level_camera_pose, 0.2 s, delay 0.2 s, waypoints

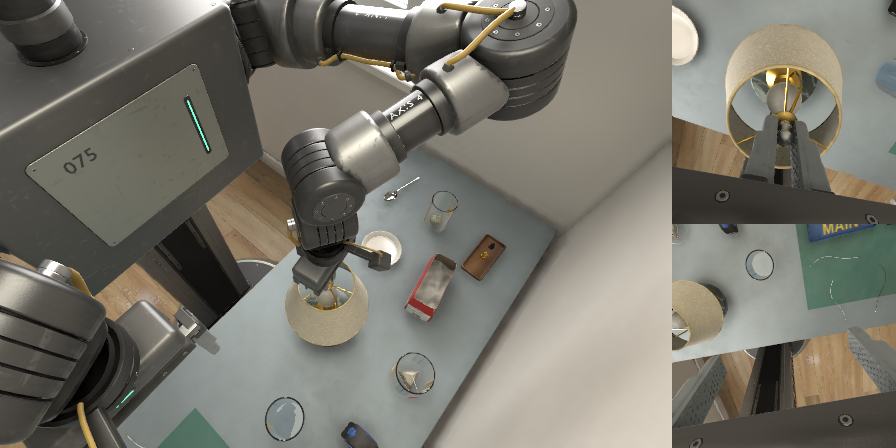R -170 401 41, 0 100 0, -63 0 -78, 110. L -10 599 243, 0 100 0, -53 0 -85, 13. Base. Camera 840, 1 86 51, 100 -1 0
R458600260500600500437500422110 L497650311500600500447500415013 B500500500

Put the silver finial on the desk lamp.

L497650311500600500423500436010
